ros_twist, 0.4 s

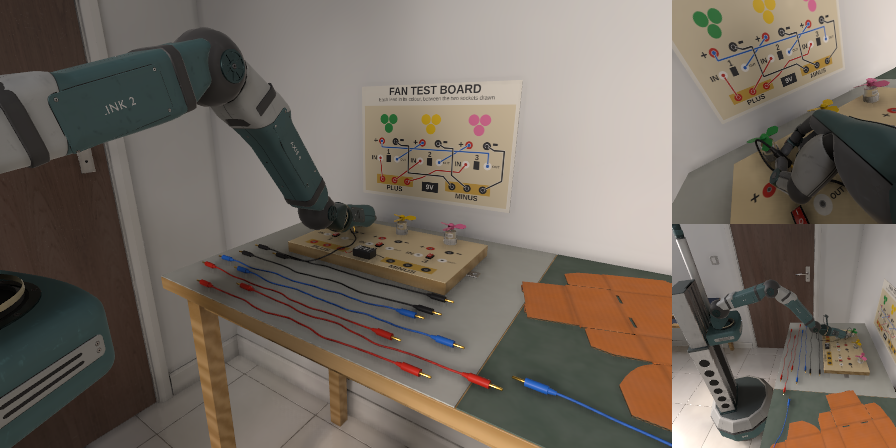R 831 -142 47, 77 40 -50, 47 -88 0, 0, tips 18 36 106, 19 56 108, 6 45 62. Base. Camera -124 -415 364, 90 30 -31, 31 -95 -3

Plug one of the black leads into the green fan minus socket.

twist: {linear: {x: -0.001, y: 0.000, z: -0.010}, angular: {x: 0.00, y: 0.00, z: 0.00}}
gripper: {position: 0.000}
thumb: {thumb_x: 0.000, thumb_y: 0.000, thumb_z: 0.000}
index: {index_x: 0.000, index_y: 0.000, index_z: 0.000}
middle: {middle_x: 0.000, middle_y: 0.000, middle_z: 0.000}
cmd_vel: {linear: {x: 0.000, y: 0.000}, angular: {z: 0.000}}
